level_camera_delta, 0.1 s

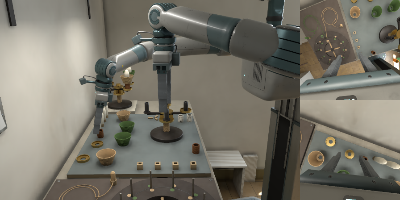R -245 459 1041, -23 97 -4, -17 0 99, 76. L 38 270 773, 0 100 0, 20 0 98, 70. Base. Camera 564, -1 31 95, 100 3 0

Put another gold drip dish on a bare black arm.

R494546499500500502500 L500500500 B500500500
